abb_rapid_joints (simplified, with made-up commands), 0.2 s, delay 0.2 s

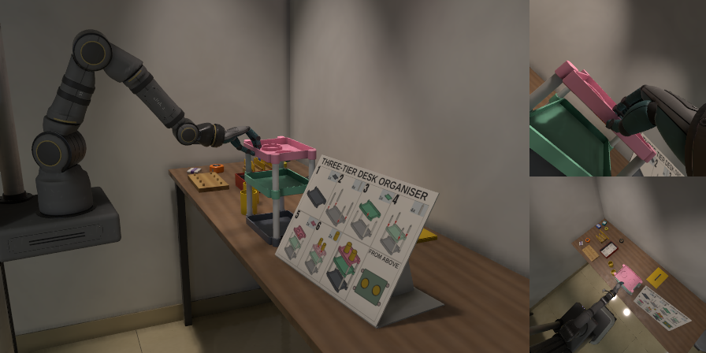R joints 33 17 28 126 -2 -39 -7, 581 -37 259, 65 -4 -76, 76 -3 65, 2, tips 13 31 104, 18 46 105, 4 45 105. Torso joints 571. Base. Camera -29 -1384 580, 42 87 -26, 90 -43 -2
MoveAbsJ [33.1,17.0,27.8,126.4,-2.3,-38.7,-7.4], v10, fine, tool0;
g_MoveTo 1.6;
Set_thumb [13.2,31.1,104.4];
Set_index [17.7,46.0,105.4];
Set_middle [4.0,44.6,105.4];
Set_torso [571.2];
Set_base [0.0,0.0,0.0];

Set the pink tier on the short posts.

MoveAbsJ [33.0,17.1,27.8,126.5,-2.2,-38.8,-7.5], v10, fine, tool0;
g_MoveTo 4.0;
Set_thumb [13.1,29.3,104.4];
Set_index [17.8,47.5,105.5];
Set_middle [4.0,46.3,105.7];
